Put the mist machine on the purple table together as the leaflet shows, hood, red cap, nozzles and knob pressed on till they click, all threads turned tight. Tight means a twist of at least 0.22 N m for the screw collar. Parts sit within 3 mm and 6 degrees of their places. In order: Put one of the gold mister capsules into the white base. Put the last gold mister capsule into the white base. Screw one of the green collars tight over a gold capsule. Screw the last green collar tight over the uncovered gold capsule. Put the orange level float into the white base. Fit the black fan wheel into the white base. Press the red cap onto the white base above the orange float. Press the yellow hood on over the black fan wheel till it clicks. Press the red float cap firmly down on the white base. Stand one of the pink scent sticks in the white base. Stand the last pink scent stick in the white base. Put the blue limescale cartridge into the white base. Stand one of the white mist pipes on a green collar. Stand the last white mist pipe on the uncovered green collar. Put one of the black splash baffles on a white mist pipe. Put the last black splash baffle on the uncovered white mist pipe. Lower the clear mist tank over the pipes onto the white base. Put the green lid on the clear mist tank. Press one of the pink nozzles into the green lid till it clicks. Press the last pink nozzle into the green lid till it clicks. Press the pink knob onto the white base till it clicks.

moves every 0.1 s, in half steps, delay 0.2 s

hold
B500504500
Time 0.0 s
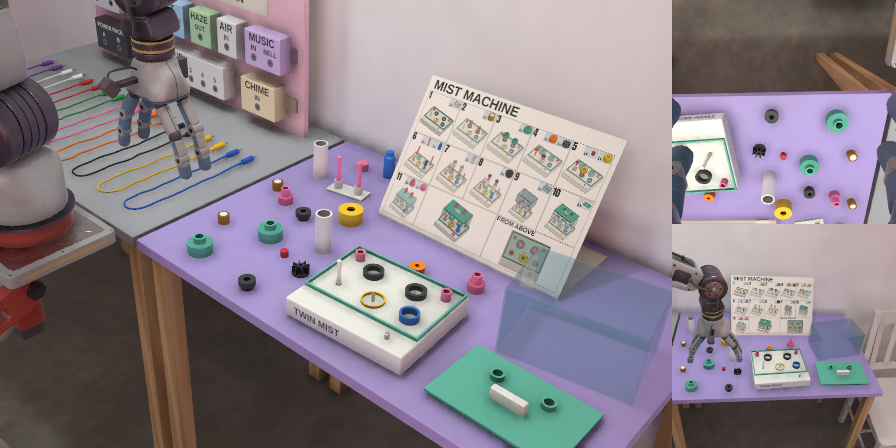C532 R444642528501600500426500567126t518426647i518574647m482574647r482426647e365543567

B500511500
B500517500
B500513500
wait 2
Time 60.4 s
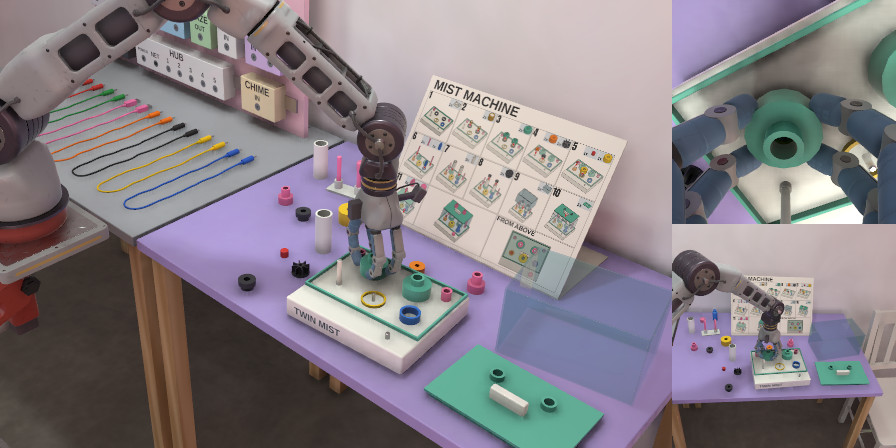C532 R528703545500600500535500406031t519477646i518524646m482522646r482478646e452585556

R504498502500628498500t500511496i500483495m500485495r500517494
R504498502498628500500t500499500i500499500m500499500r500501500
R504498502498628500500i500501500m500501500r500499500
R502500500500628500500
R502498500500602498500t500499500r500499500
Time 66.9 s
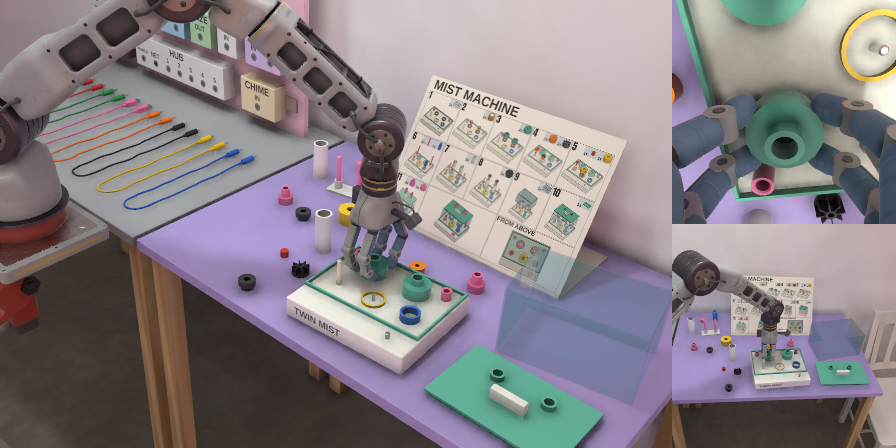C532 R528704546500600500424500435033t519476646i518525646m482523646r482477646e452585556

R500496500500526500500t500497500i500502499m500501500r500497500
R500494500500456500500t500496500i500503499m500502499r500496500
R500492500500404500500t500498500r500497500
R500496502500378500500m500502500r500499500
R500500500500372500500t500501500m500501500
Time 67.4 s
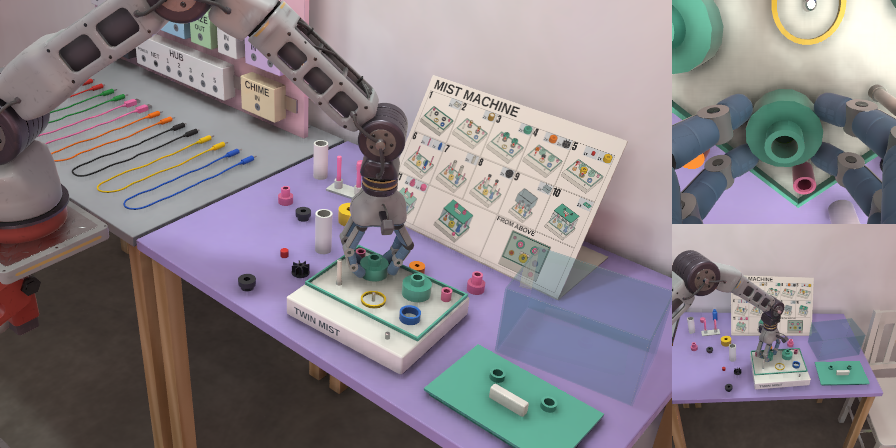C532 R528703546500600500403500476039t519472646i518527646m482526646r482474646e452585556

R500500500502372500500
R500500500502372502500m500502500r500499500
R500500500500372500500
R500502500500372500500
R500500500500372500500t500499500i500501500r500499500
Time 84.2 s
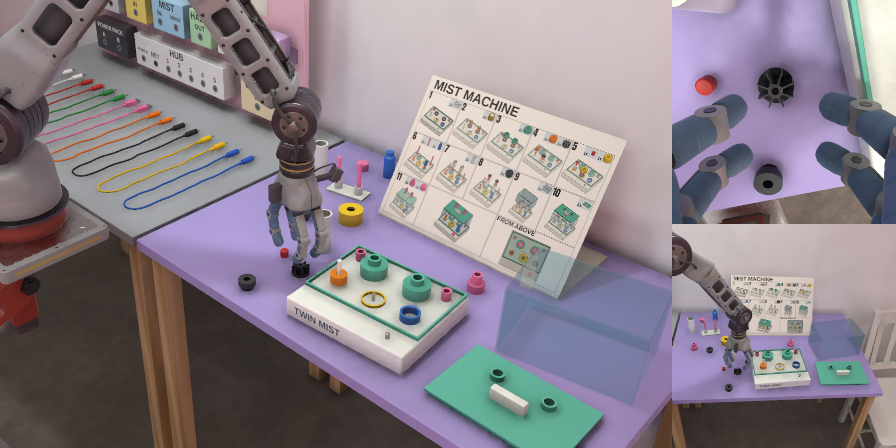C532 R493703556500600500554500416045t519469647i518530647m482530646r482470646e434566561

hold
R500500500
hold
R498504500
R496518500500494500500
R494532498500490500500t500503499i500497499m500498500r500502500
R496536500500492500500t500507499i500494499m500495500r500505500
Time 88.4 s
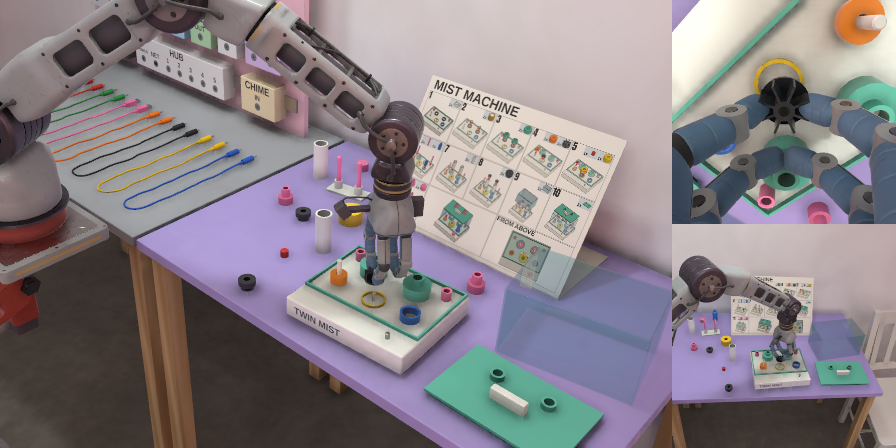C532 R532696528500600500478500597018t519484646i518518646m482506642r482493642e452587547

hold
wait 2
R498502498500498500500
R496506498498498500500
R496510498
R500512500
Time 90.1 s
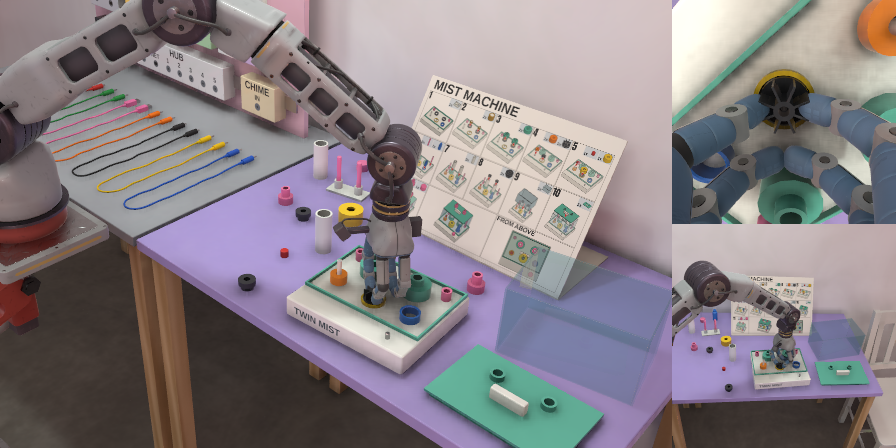C532 R532704527500600499477501597018t519484646i518518646m482506642r482493642e454591546

Rm500496499r500504499
R500502500t500505498i500491497m500503501r500497501
Rt500495500i500503500m500515504r500486504
Rt500489500i500510501m500521504r500479504
Rt500488500i500511500m500519503
Ri500512501
hold
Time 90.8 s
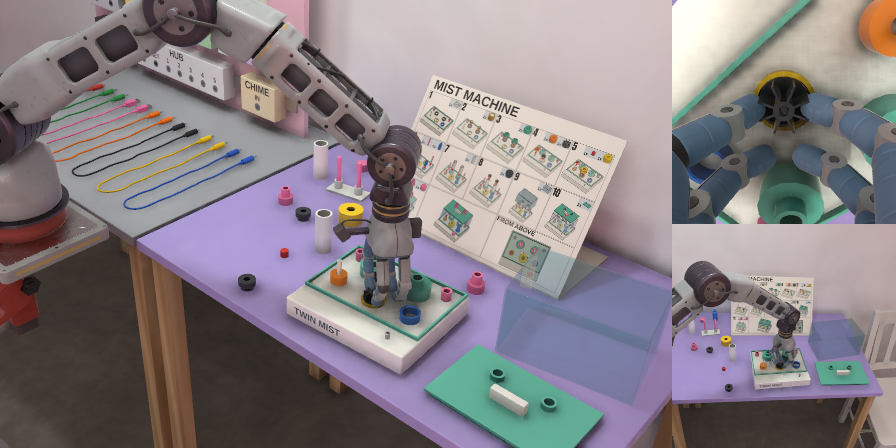C532 R532705527500600499477501597025t519479646i518520646m482517645r482482645e454591546

R498484502t500500501i500502500
R496454504i500499500
R485432517500502500500t500501500i500498500
R465430540500508500500r500499500
R446448564500514500500
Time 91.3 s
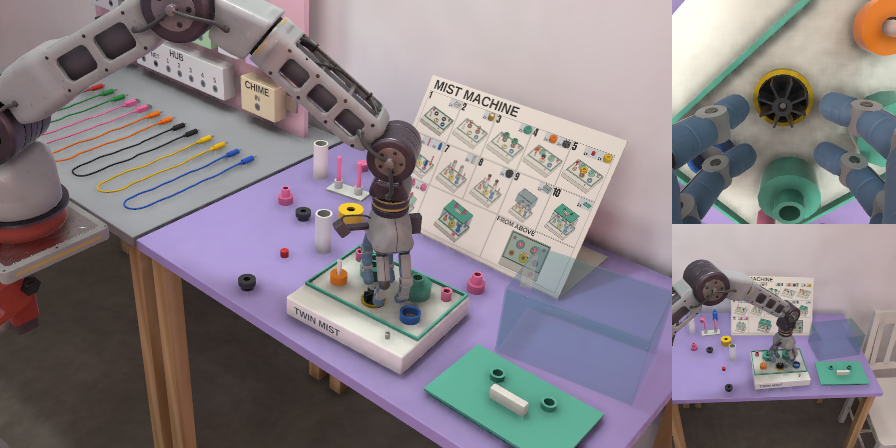C532 R531701528500600499477501597043t519471647i518530646m482528646r482472646e453589547

R433470577500516500500
R429488583502518500500t500503500i500497500m500497500r500503500
R425492585502518500500t500504500i500495500m500495500r500504500
R427494585502518502500t500504500r500504500
R425494585500518502500t500504500i500495500m500495500r500504500
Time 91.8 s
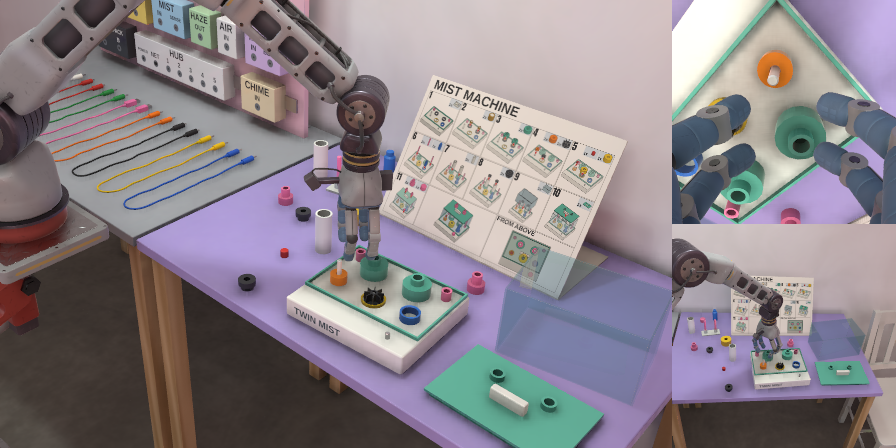C532 R518690543501600499488501599040t519472646i518528646m482528646r482472646e441573555

R429504583500518502500t500501500i500498500m500498500r500502500
R429520581502518500500t500505499i500492498m500493498r500508498
R440548568502514500500t500502500i500498500m500499500r500502500
R451572553t500503499i500496499m500496499r500503499
R470584536500502502500t500506499i500491498m500491498r500508498
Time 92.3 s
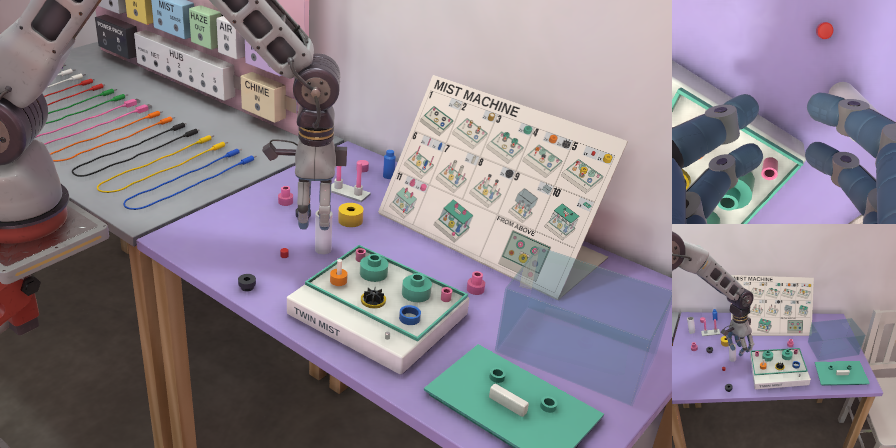C532 R500691564500600500504500600029t519477646i518522646m482522646r482478646e430563566

R483574519t500499501i500502501m500501501r500499501
R494550506
R498524500m500506502
hold
Ri500501500
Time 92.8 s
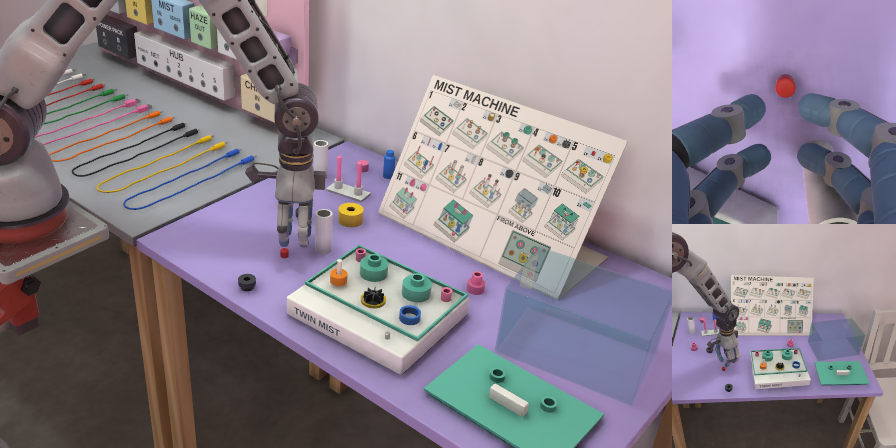C532 R492708572500600500507500600023t519480646i518519646m482518646r482481646e437569570

hold
R500502500
R500514502
R498528504500502500500t500502500i500498500m500498500r500502500
R498534502t500506500i500495500m500495500r500505500
R498530500
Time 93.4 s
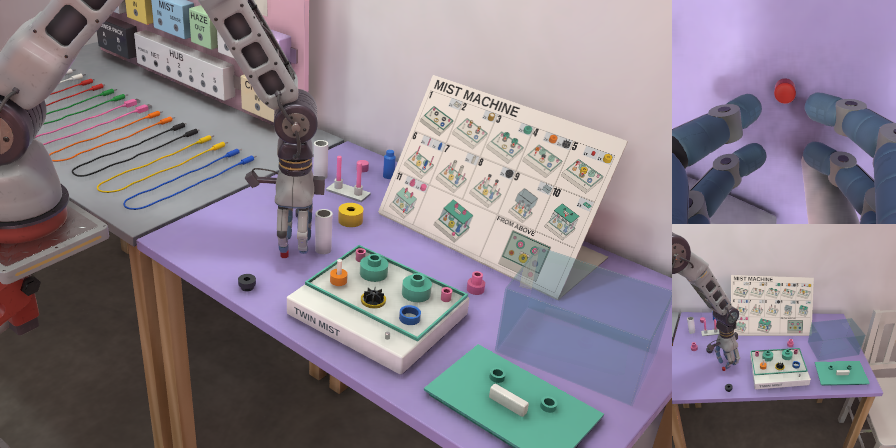C532 R492710573500600500507500600027t519479647i518521647m482521647r482479647e438569570

R500516500t500506500i500495500m500495500r500505500
Rt500506500i500495500m500495500r500505500
Rt500506500i500495500m500495500r500505500
Rt500501500i500499500m500495500r500505500
Rm500495500r500505500
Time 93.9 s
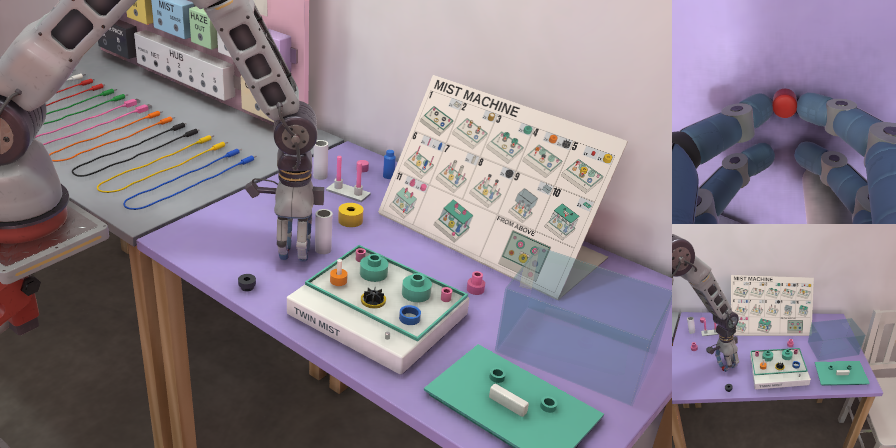C532 R492715573500600500508500600013t519487647i518516647m482514647r482486647e441573570

Rm500495500r500505500
Ri500499499m500494500r500505500
Rt500502499i500498499m500497500r500503500
Rt500506497i500492497m500495497r500505497
Rt500510496i500486495m500490494r500510494
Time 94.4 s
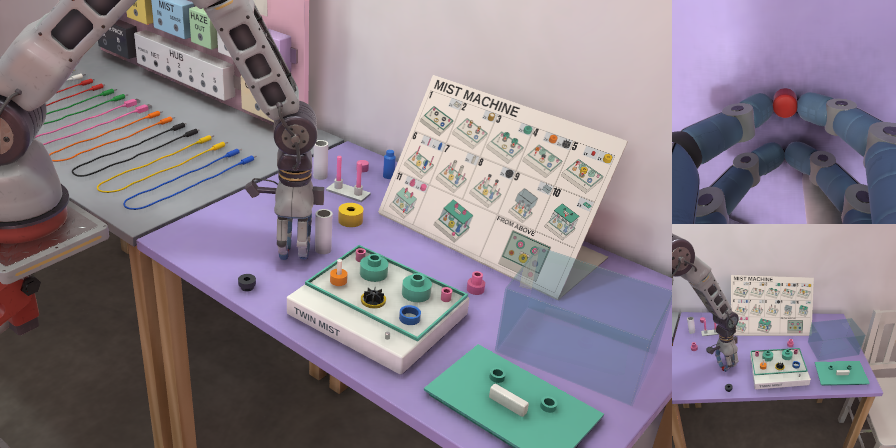C532 R492715573500600500508500600014t519486647i518516647m482507647r482493647e441573570

Rt500512495i500483493m500486492r500514492
Rm500487494r500513494
Rr500512494
Rm500488494
hold
R500486500
R502460498
R509432487
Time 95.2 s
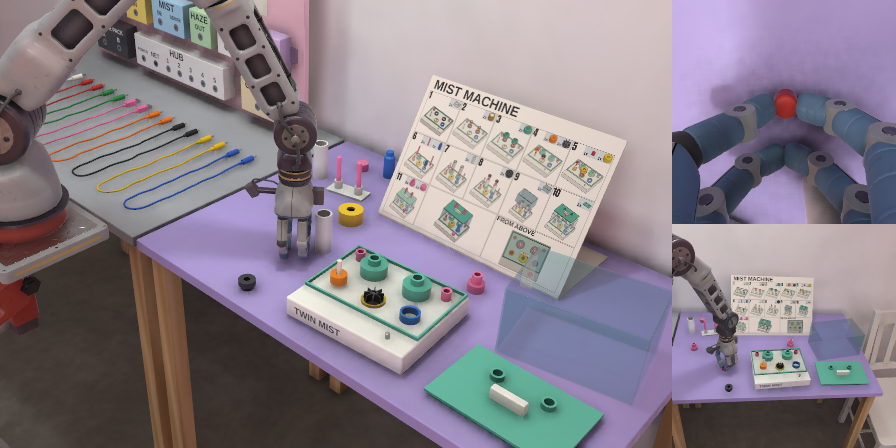C532 R492715573500600500508500600010t519488646i518515646m482505645r482494645e441573570

R522416470
R539420449500502500500
R551436428
R561456416500504500500
R564468410
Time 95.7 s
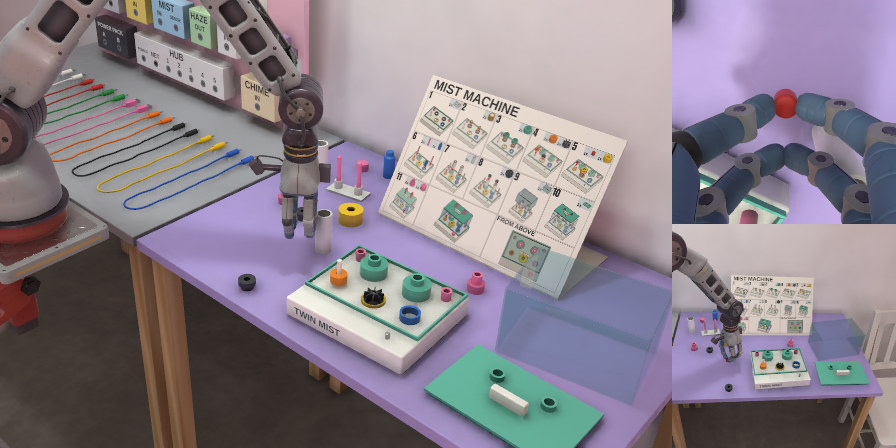C532 R496699567500600500508500600010t519488646i518515646m482505645r482494645e434566567

R566476409500504500500
R566476409
R557486424500504500500
R540502445
R522512470
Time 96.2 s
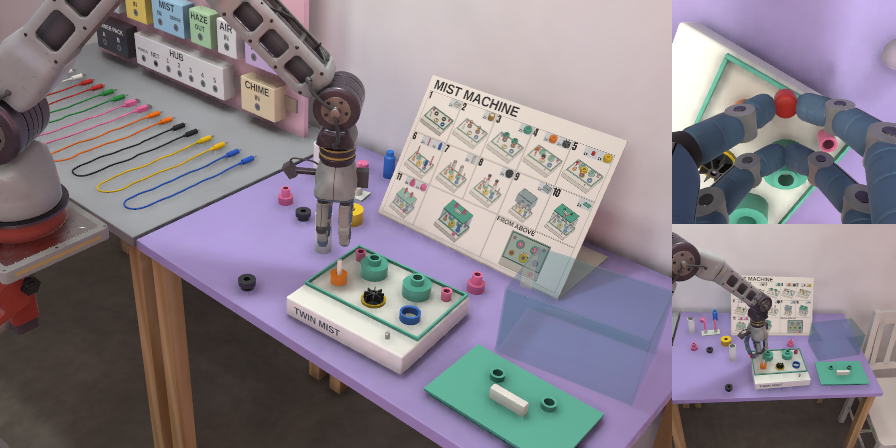C532 R512690545500600500511500599010t519488646i518515646m482505645r482494645e438570556

R509510487
hold
R500500500
hold
R500500500
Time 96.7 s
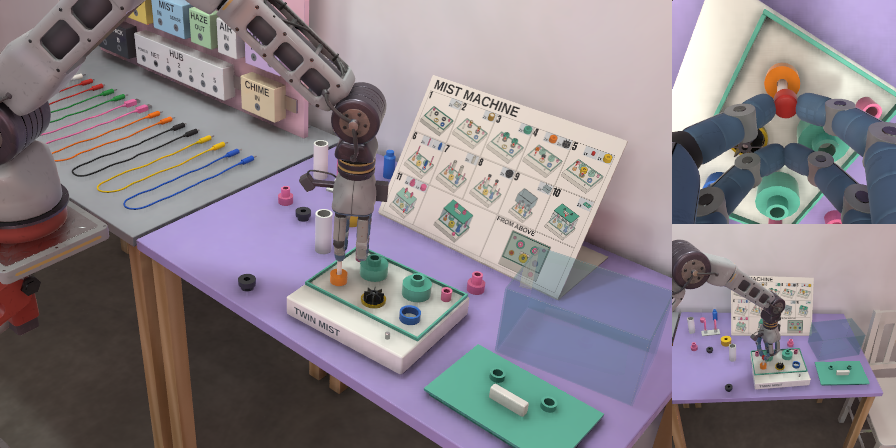C532 R518691537500600500512500599010t519488646i518515646m482505645r482494645e442575552

R502504498
R502508496
R502510496
R500512498
R500512500
R498512500
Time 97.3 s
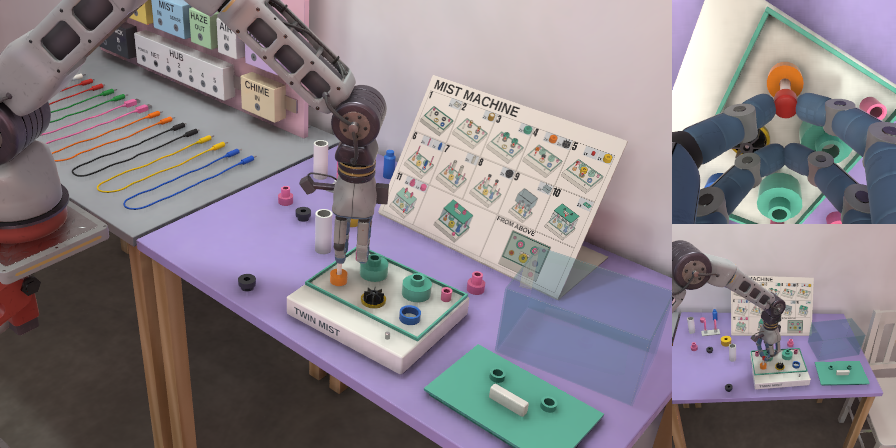C532 R518692537500600500512500599010t519488646i518515646m482505645r482494645e442575552

R500498500
hold
R502492500
hold
hold
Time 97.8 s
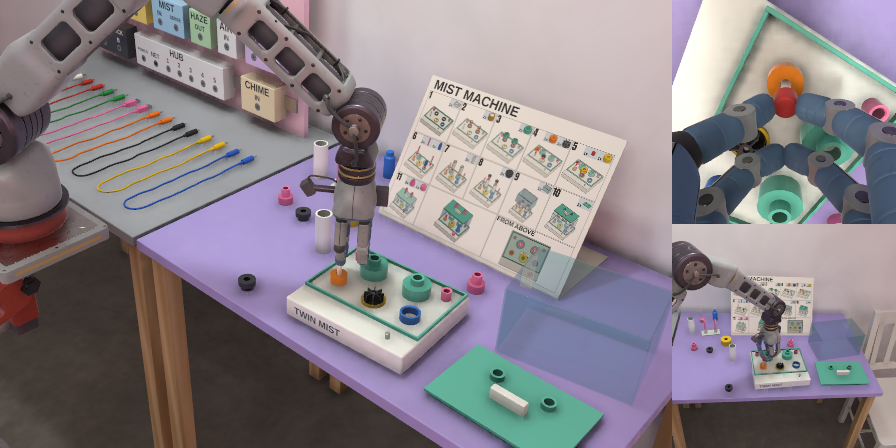C532 R518693537500600500512500599010t519488646i518515646m482505645r482494645e443575552

hold
R498498500
R498496502498498502500
R500494502
R500496502
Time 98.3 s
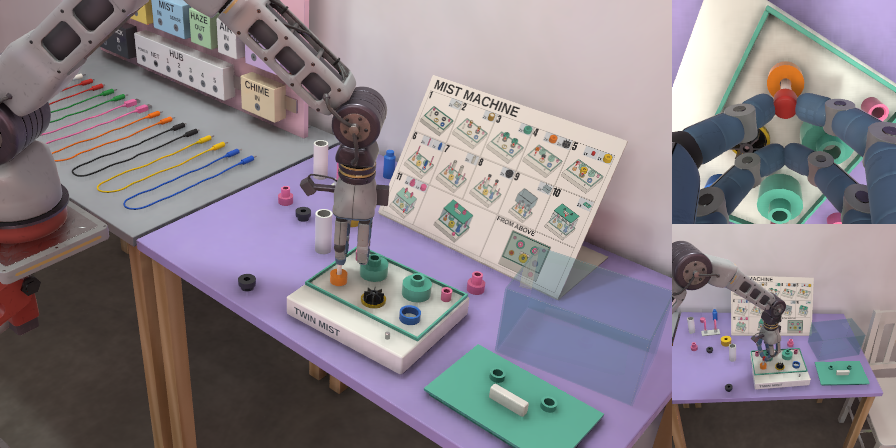C532 R518693537500600500512500599010t519488646i518515646m482505645r482494645e443575552

hold
R500498500
hold
hold
hold
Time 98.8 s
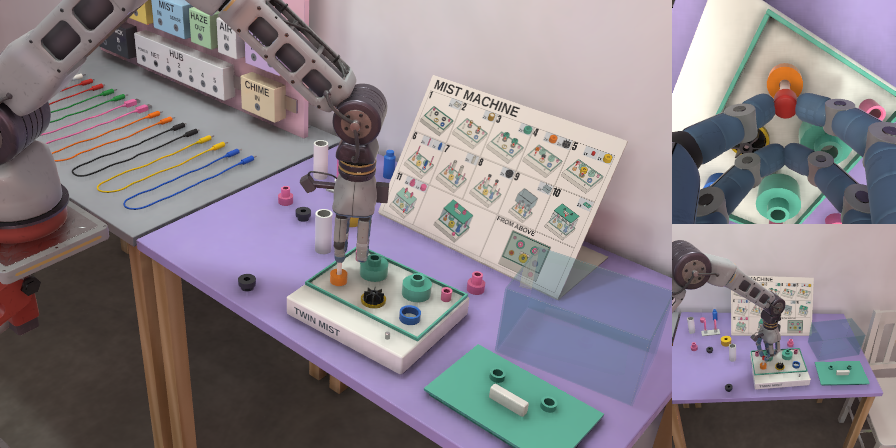C532 R518692537499600499511501599010t519488646i518515646m482505645r482494645e442575552

R500502500
R500506498500502500500
R500510498
R500512500
R500512500
R500512500
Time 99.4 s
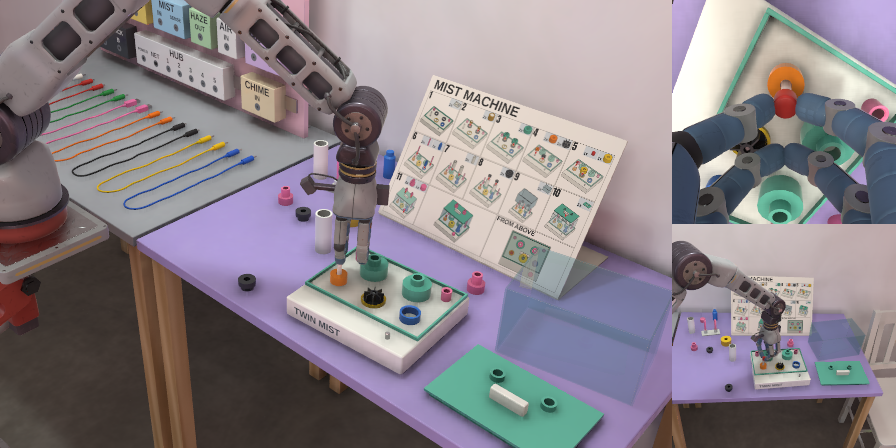C532 R518693537499600500512501599010t519488646i518515646m482505645r482494645e443575552

R500508500
hold
hold
R502504500t500505498i500492497m500494497r500506497
Rt500501500i500499500m500499500r500501500
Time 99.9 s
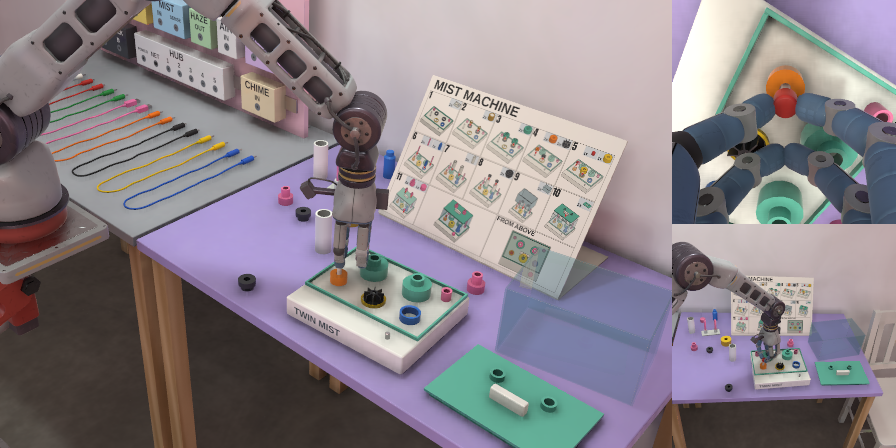C532 R518695537499600500512501599010t519488646i518515646m482505645r482494645e444576552

Rt500499500i500501500m500501500r500499500
hold
Rt500499500i500501500m500501500r500499500
Rt500499500
Rt500495500i500505500m500505500r500495500
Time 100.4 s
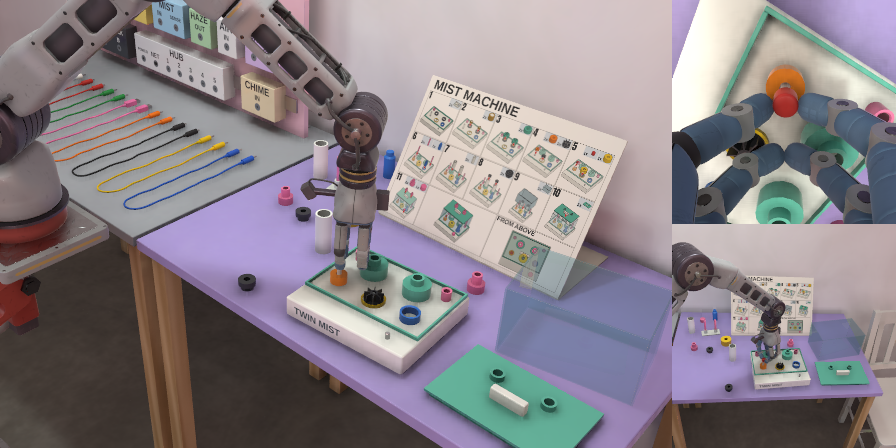C532 R518695537499600500512501599014t519487647i518516646m482507646r482493646e444577552

R498498500t500493500i500507500m500511500r500490500
R498490502t500495500i500505500r500490501
R498480502502500498500t500503500i500497500m500498501r500501501
R498478502m500497501r500503501
R498482500t500506500r500505500
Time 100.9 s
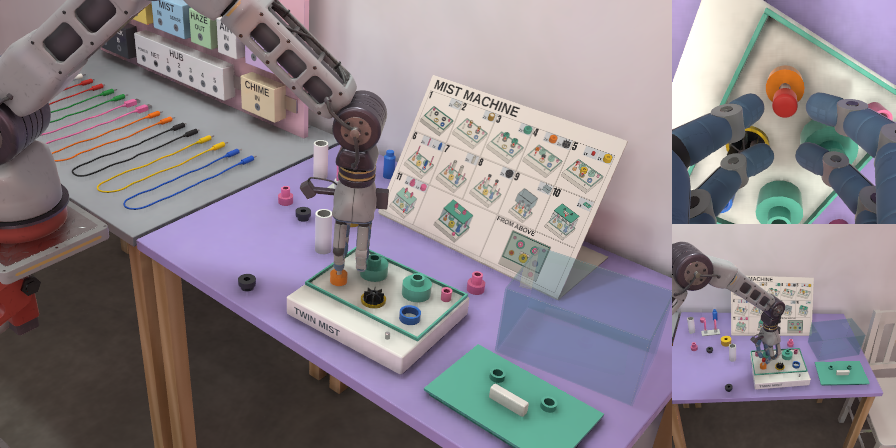C532 R518695537499600499512501599026t519480647i518522647m482515646r482485646e443576552

R500492502t500505500i500495500m500496500r500504500
Rt500505500i500495500
Ri500495500
Ri500495500
Rt499502499i500498499m500497499r500503499
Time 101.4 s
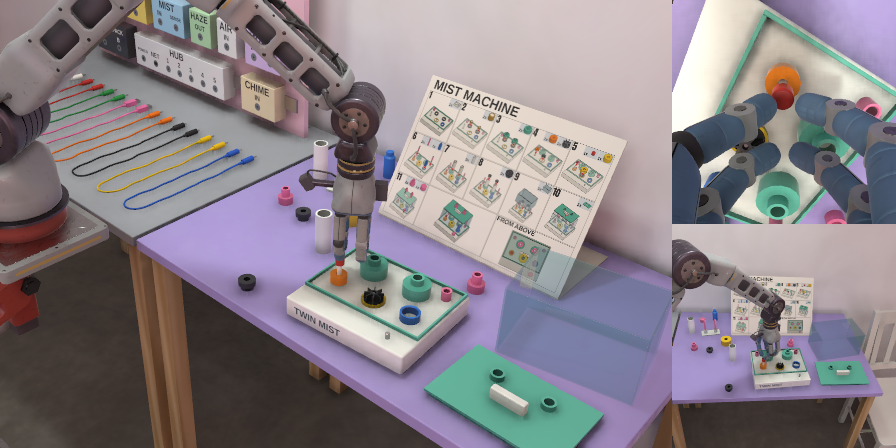C532 R517691537500600500512500599009t519489647i518515647m482510647r482490647e442574552

R500502500t499501500i500497500m500500499r500501500
R500508500
R500514500m500501500r500499500
R500516500
R498514500
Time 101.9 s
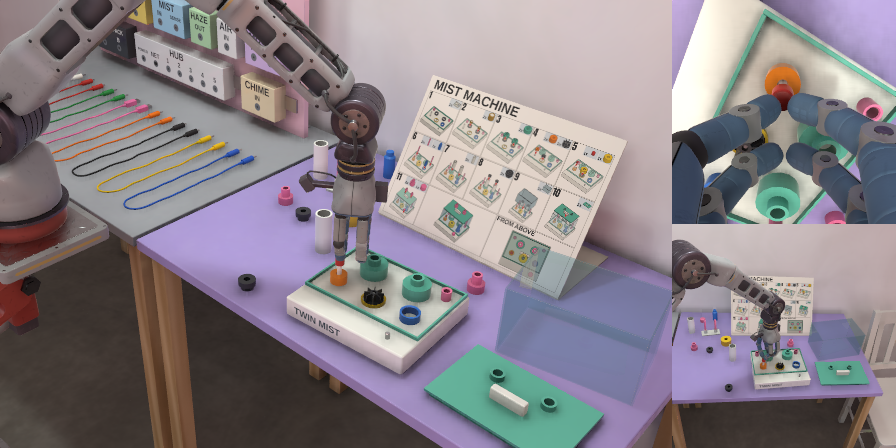C532 R518692537500600500512500599003t518491647i518510647m482509646r482491647e442575552

R498516500t501499500
R498518500
hold
R498510500t500498501i500499501
R498496500t500501500i500496499m500496499r500504499
R498490500t500504499i500492497m500492497r500508497
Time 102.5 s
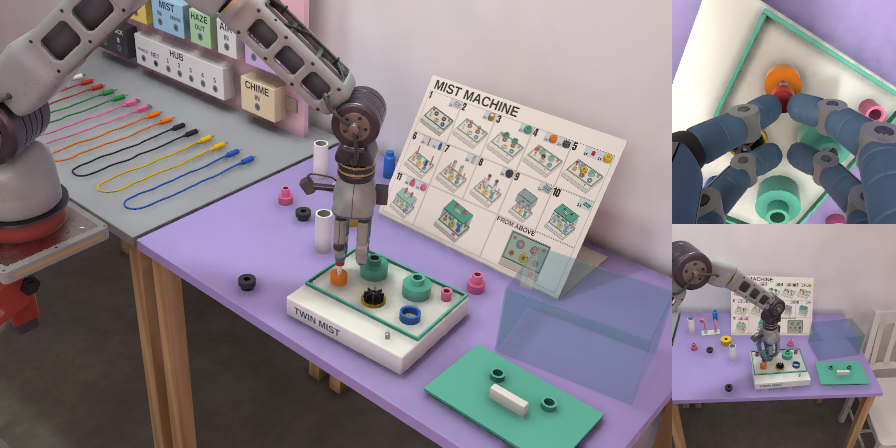C532 R518693537500600500512500599003t519491646i518510646m482509646r482491646e443575552

R498490500t500505498r500509496
R500496500t500498501i500502501m500503501r500497501
Rr500497501
hold
hold
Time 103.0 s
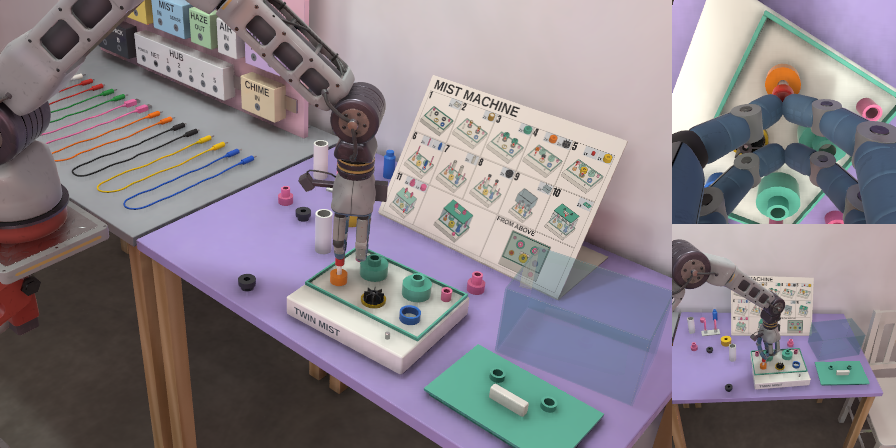C532 R517691537500600500512500599000t518493645i518507645m482507646r482494645e442574552

R500504500
R500510500
R500516500
R500520500
R500522500
R500526500
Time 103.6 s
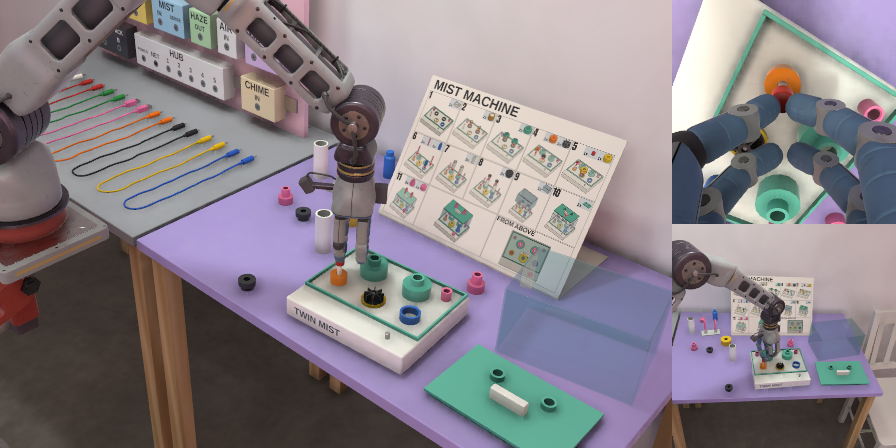C532 R517692537500600500512500599003t518490646i518509646m482509646r482491646e442575552

hold
R500522500i500501502
R498506500t500500501i500501503
R498492500
R500490500t500500501i500501503
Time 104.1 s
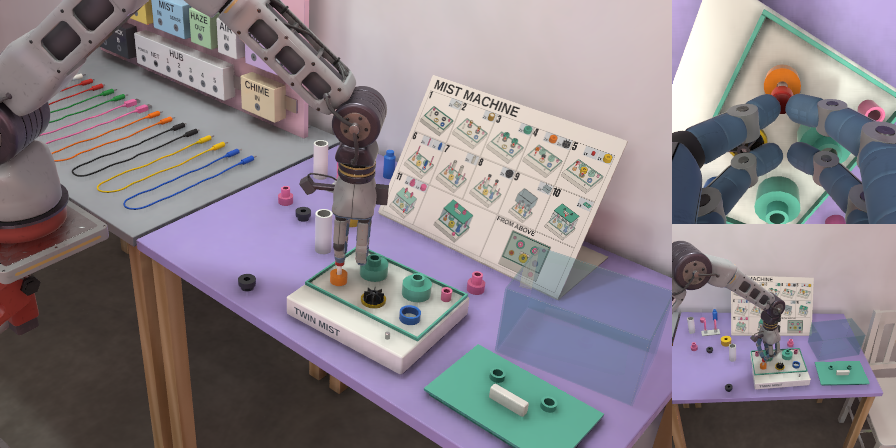C532 R518693537499600500512500599003t518491646i518509645m482509646r482491646e443576552

Ri500500501
Ri500499499
R500498500
hold
hold
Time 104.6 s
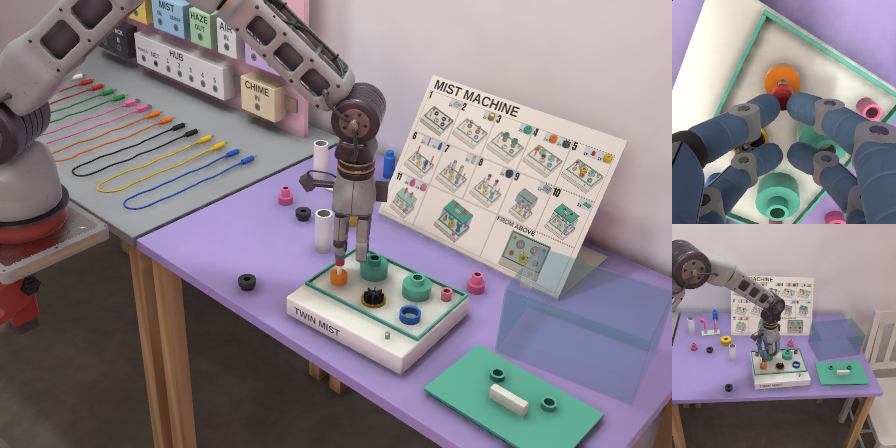C532 R517691537500600500512500599003t518490647i518510647m482509646r482491646e442575552

R500506500
R500510500
R500514500
R500514500
R500516500
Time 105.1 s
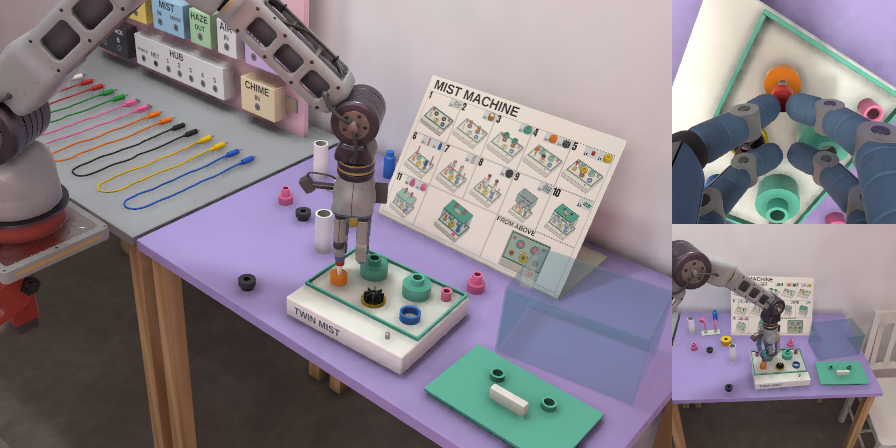C532 R518692537500600500512500599003t518491647i518509647m482509646r482491646e442575552

R498520500
hold
hold
Rt500499500
hold
hold
Ri500501502
hold
R498520498t500500501
R498524498i500501503
R498526500
R498526500
Rt500499501
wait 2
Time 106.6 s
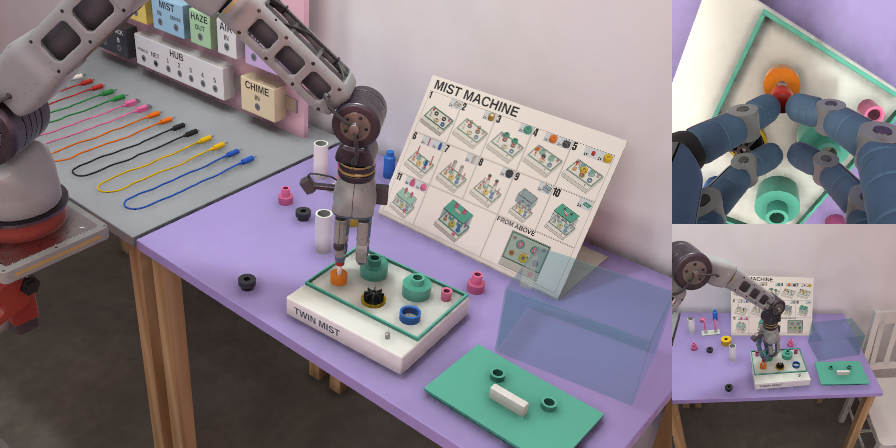C532 R518693537499600501512500599003t518491646i518509646m482509646r482491646e443575552

R498508498i500502503
R498492498t500500501
R498490500t500500502i500502503
Rt500500501
Rt500500499i500499498
hold
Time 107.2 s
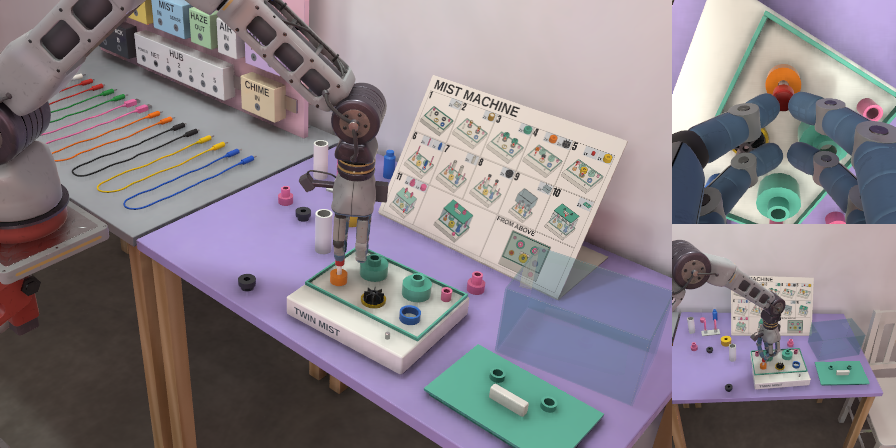C532 R517691537499600500512500599005t518490648i518511649m482509646r482491646e442575552

Ri500499498
Rt500498500i500502499m500502500r500497500
Rt500495500i500505500m500506500r500494500
Rt500492500i500509500m500509500r500491500
Rt500492500i500509500m500509500r500491500
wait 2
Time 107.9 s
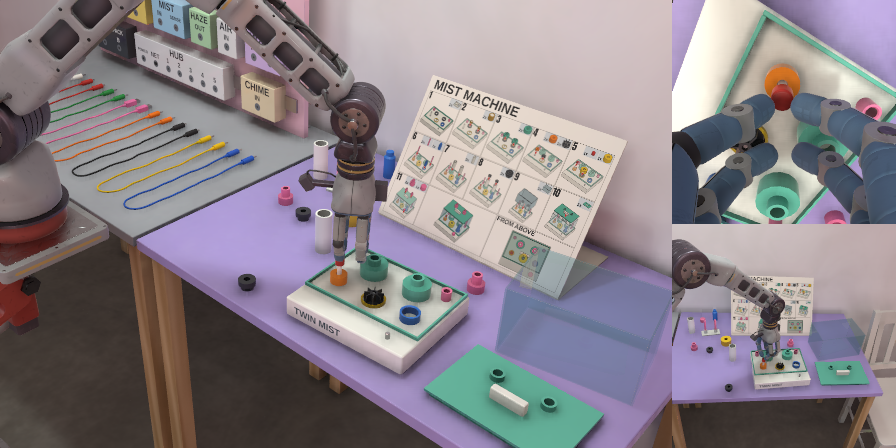C532 R517691537500600500512500599009t518487647i518512647m482513646r482488646e442574552

hold
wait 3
R500510500
R500518500
R500522500
R500516500
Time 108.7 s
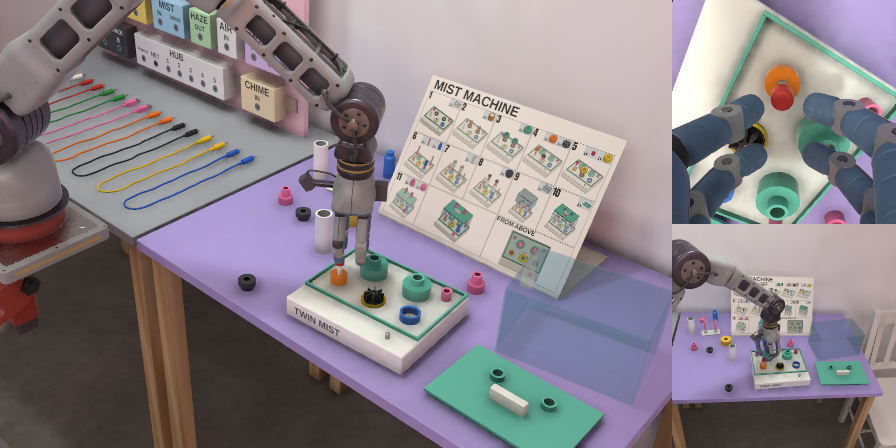C532 R517692537500600500512500599024t518480647i518520647m482520646r482480646e442574552

R500510500
hold
hold
Rt500502500i500498500m500499500r500501500
Rt500505500i500495500m500495500r500504500
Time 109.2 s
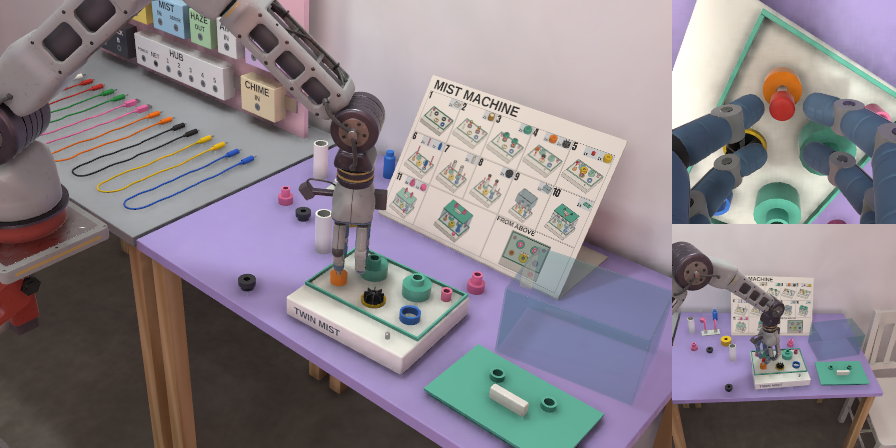C532 R517695537500600500512500599024t518480647i518520647m482520646r482480646e443576552

hold
Rt500505500i500495500m500495500r500504500
Rt500501500i500495500m500495500r500505500
Ri500495500m500495500
Ri500499500m500495500r500505500
Rm500495500r500505500
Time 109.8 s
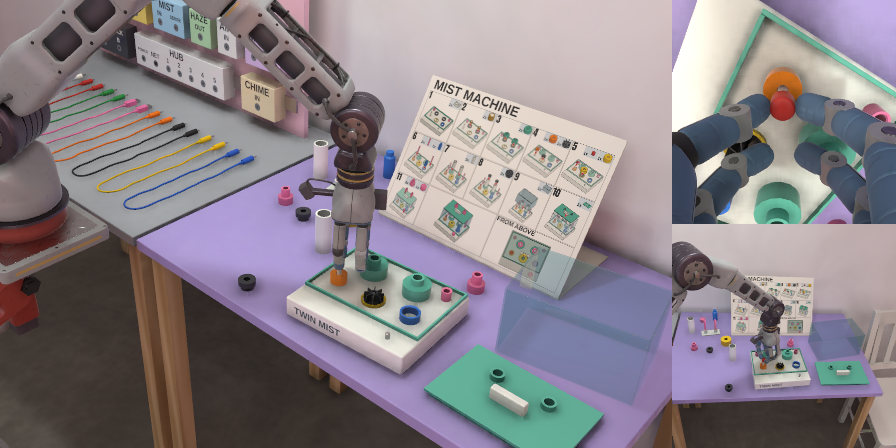C532 R517695537500600500512500599014t518485647i518514647m482514647r482486646e443576552

Rm500495500r500505500
Ri500500499m500495500r500505500
Rm500495500r500505500
Rt500503499i500496499m500498499r500502499
Rt500507497i500491497m500493496r500507496
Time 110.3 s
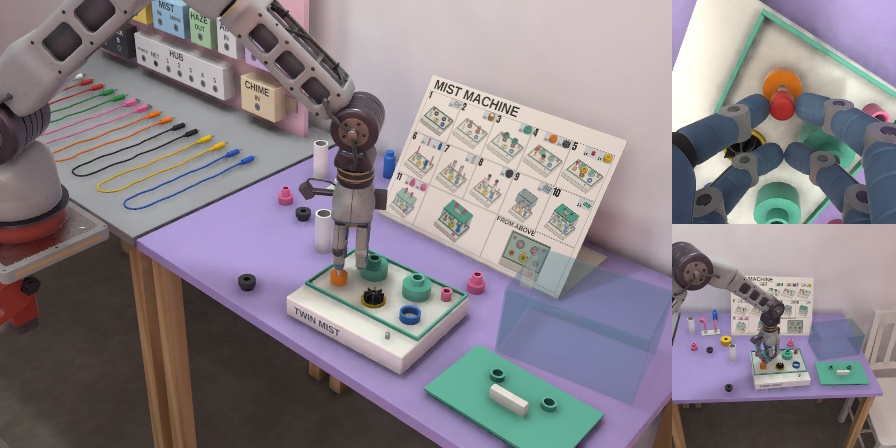C532 R517695537500600500512500599014t518484647i518515647m482507647r482492647e443576552

Rt500510496i500485494m500488493r500512493
Rt500511496i500484494m500486493r500513494
R500500500r500513494
Ri500485494
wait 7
R500498500
hold
hold
R500498500
hold
hold
hold
R500496500
hold
hold
hold
hold
hold
hold
R500498500t500505498i500492497m500494497r500506497
R500500500t500501500i500499500m500499500r500501500
Rt500499500i500501500m500501500r500499500
hold
Rt500499499i500501499m500501499r500499499
R500502500t500499500r500499500
Rt500495500i500505500m500505500r500495500
Rt500494500i500506500m500511501r500490501
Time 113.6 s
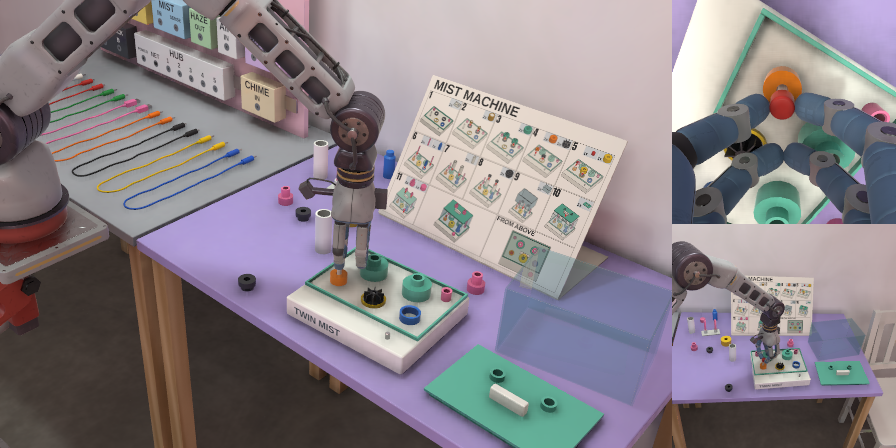C532 R517695537500600500512500599015t518484647i518515647m482507646r482492646e443576552

Rt500496500i500505500m500511501r500490501
R500486502t500501500i500501500m500507501r500494501
R501458508500502500500t500498500i500503500m500506500r500494500
R502446530500512500500t500494500i500506500m500508500r500493500
R502466568500532500500t500490500i500509500m500511500r500490500
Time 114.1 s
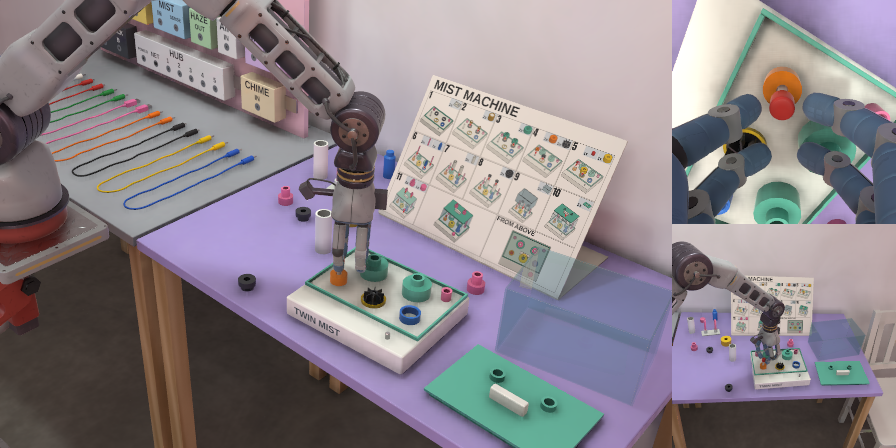C532 R517695537500600500512500599025t518479647i518520646m482517646r482482647e443576552

R504492598498548500500t500489500i500511500m500512500r500488500
R503508612498554500500t500491500i500510500m500510500r500489500
R503514612500556500500t500495500m500507500
R505516612502556500500t500499500i500503500
R505516612502556500500
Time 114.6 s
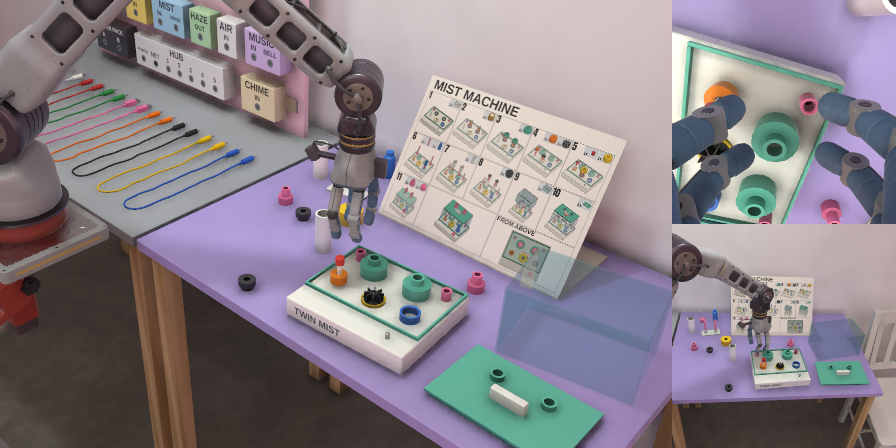C532 R518688555500600499540501592048t518467647i518531647m482531647r482469647e440572561

R506516614500556500500
R505516612500556500500
R505516612500556500500
R505522608500554500500
R505538602500550500500
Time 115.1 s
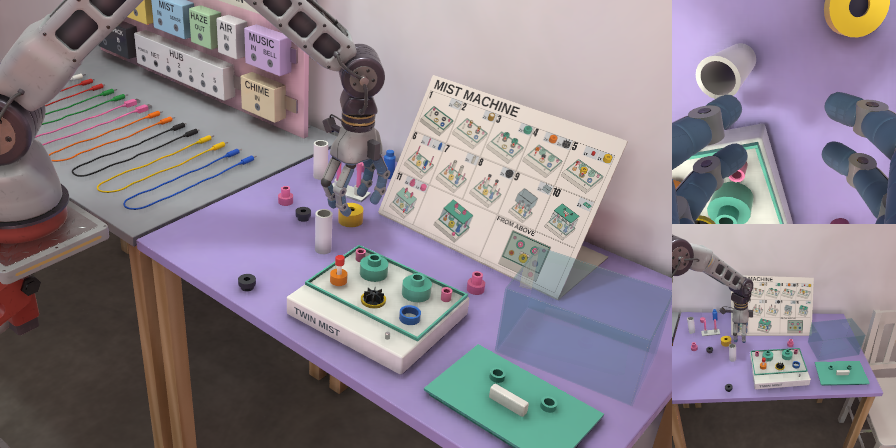C532 R519692584500600500578500562052t518466647i518534647m482534646r482466647e443575575

R503550580502538498500
R501558548502520498500
R499548520
R500528506
hold
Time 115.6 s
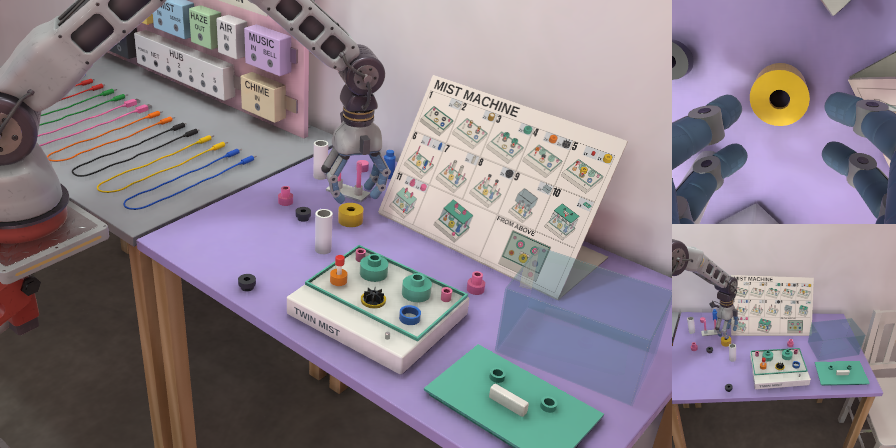C532 R520702606500600500595500530052t518466647i518534647m482534646r482466647e447582587

R500498500500500500500
hold
hold
R496518498
R492536497t500502500i500498500m500498500r500502500
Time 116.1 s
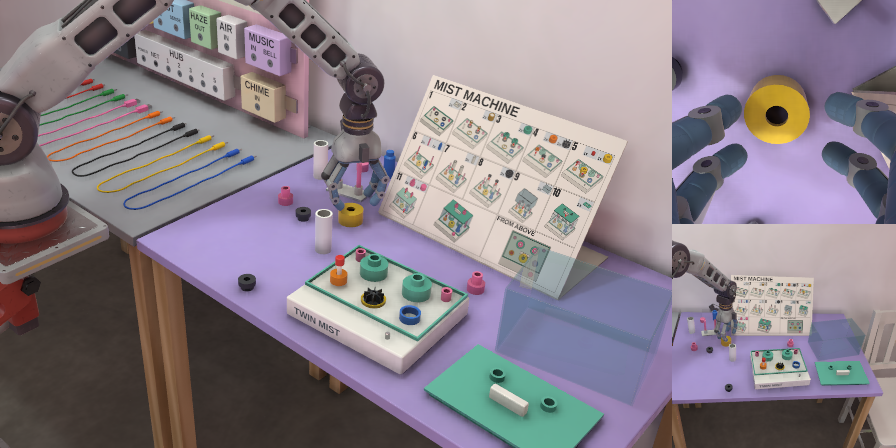C532 R520705607500600500595500530052t518466647i518534647m482534646r482466647e449584588

R492544497t500506500i500495500m500495500r500505500
R498534498t500509500i500492500m500492500r500509500
R500522498t500511500i500489500m500489500r500511500
Rt500511500i500488500m500488500r500512500
Rt500501500i500499500m500500501r500505500
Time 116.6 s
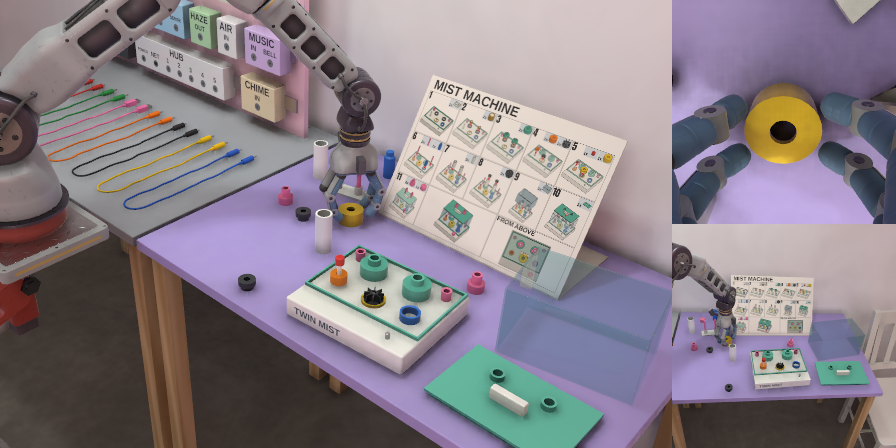C532 R519712606500600500595500530043t518471647i518530647m482530647r482470647e451587588

Rt500507497i500491497m500491497r500508497
Rt500518492i500475490m500475490r500523490
Rt500528487i500462481m500462481r500536482
Rt500529487i500460480m500460480r500538481
R500484500
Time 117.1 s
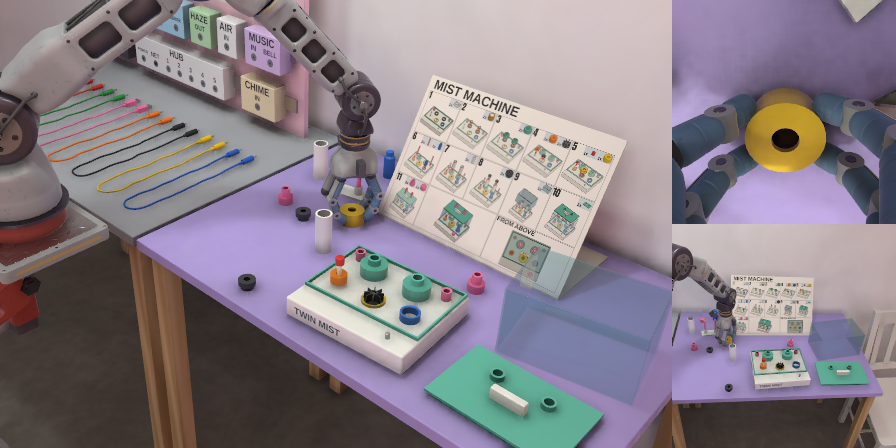C532 R519713606500600500595500530033t519476646i518525646m482526647r482476646e451587588

R500456498
R503428482500504500500t498527488m500462481
R505416456500512500500
R509424427500522500500
R510448403500532500500
